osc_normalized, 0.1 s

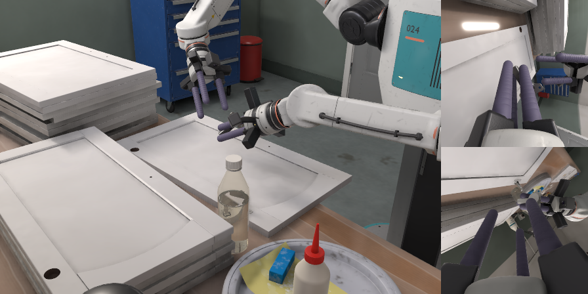R 549 -337 182, 34 74 -58, -93 37 -8, 60. L 574 -253 146, 22 -84 -50, -3 -51 86, 16. Camera 1198 503 610, -56 -69 -45, -78 63 -1

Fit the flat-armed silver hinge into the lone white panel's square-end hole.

[0.020, -0.045, -0.022, -0.109, 0.053, -0.054, -0.07, 0.005, -0.013, -0.026, 0.084, -0.125, -0.053, 1.00]
